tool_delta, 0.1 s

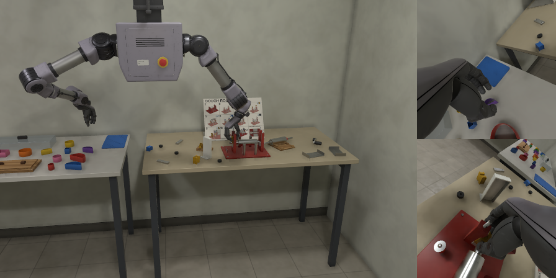R 158 722 2011, 18 98 -6, -96 16 -21, 23, tips 15 27 125, 22 65 125, 5 65 125, -12 62 122, -31 61 109. L -689 591 1913, 0 100 1, -22 1 -98, 31, tips 15 -24 124, 23 -70 125, 5 -70 125, -13 -70 121, -33 -71 109. Base. Camera 822, 0 34 94, 100 0 0

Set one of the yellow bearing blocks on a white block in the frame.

R501499491500500500505t500497500i500503500m500503500r500504500l499503500 L500500500500500500501t500500500i500500500m500500500r500500500l500500500 B500500500
